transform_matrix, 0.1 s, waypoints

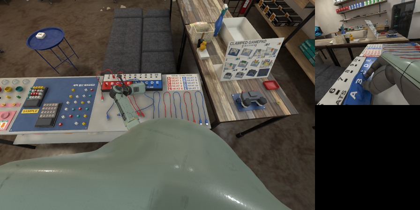R 650 280 56, 66 17 -74, 25 -97 0, 0, tips 20 44 148, 23 71 150, 8 54 75, -13 52 68. Base. Camera 93 15 861, 45 11 -88, 23 -97 0
matrix: 0.712 0.249 0.656 0.650 0.183 -0.969 0.169 0.280 0.678 0.000 -0.735 0.056; gripper: 0.000; thumb: 0.020 0.044 0.148; index: 0.023 0.071 0.150; middle: 0.008 0.054 0.075; ring: -0.013 0.052 0.068
base: 0.000 0.000 0.000

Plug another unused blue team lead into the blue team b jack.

matrix: 0.711 0.260 0.653 0.651 0.192 -0.966 0.176 0.278 0.676 0.000 -0.737 0.052; gripper: 0.001; thumb: 0.025 0.085 0.128; index: 0.030 0.031 0.129
